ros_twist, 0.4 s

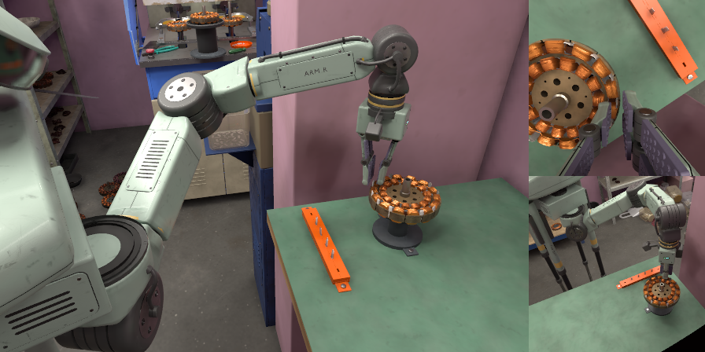R 754 48 126, 0 0 -100, -52 85 0, 12. Camera 226 -415 557, 43 73 -54, 85 -52 -3

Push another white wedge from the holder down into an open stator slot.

twist: {linear: {x: 0.000, y: 0.000, z: 0.020}, angular: {x: 0.00, y: 0.00, z: 0.00}}
gripper: {position: 0.012}
